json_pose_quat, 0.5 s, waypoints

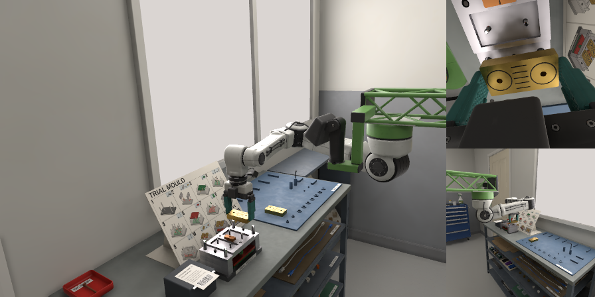R 770 269 146, 0 0 -100, 100 -1 0, 90. Base. Camera 116 1240 717, 57 -78 -26, -81 -58 -6
{"arm": {"position": [0.770, 0.269, 0.146], "rotation": [0.001, 0.711, 0.703, -0.002], "gripper": 0.090}, "base": [0.000, 0.000, 0.000]}

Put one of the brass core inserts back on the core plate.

{"arm": {"position": [0.762, 0.385, 0.134], "rotation": [0.000, 0.711, 0.703, 0.001], "gripper": 0.080}}
